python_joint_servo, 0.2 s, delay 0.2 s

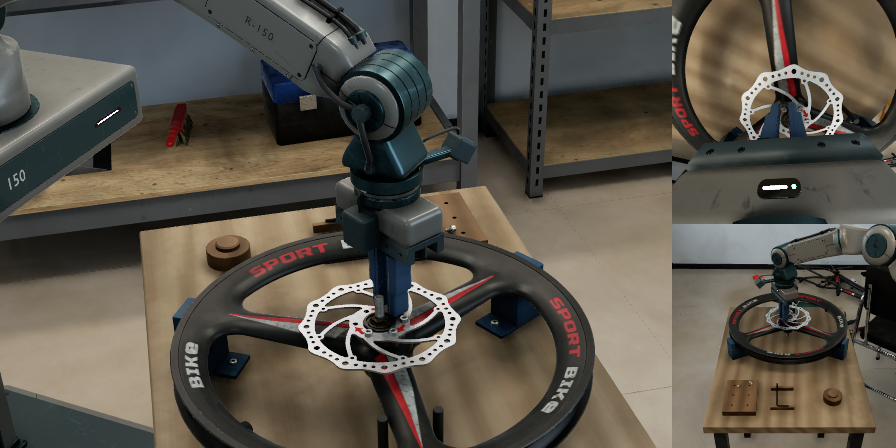R joints 20 62 16 56 -15 64 -68, 721 -152 108, 0 1 -100, 89 -46 0, 12. Torso joints 556. Camera 1099 -1018 745, -39 77 -50, 90 42 -5
arm.servo_j([0.355, 1.077, 0.278, 0.985, -0.265, 1.111, -1.191])
arm.gripper.move(0.012)
torso.move(0.556)

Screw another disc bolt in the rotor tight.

arm.servo_j([0.424, 1.102, 0.443, 0.983, -0.429, 1.138, -1.984])
arm.gripper.move(0.022)
